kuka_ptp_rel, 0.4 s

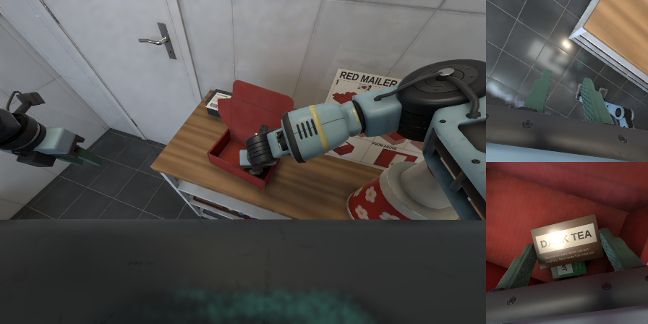R joints 113 14 -121 105 55 -64 104, 486 -46 37, 42 0 -91, 1 -100 1, 84. L joints 118 88 -94 129 84 -83 41, 385 405 203, 21 0 -98, 1 -100 1, 40. Torso joints 453. Base. Head 0 57. Camera 155 0 554, 54 0 -84, 0 -100 0

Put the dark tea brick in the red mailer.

R: PTP_REL {A1 -0.09, A2 -0.04, A3 0.01, A4 -0.12, A5 -0.03, A6 0.04, A7 -0.02}
R: GRIP(96.2)
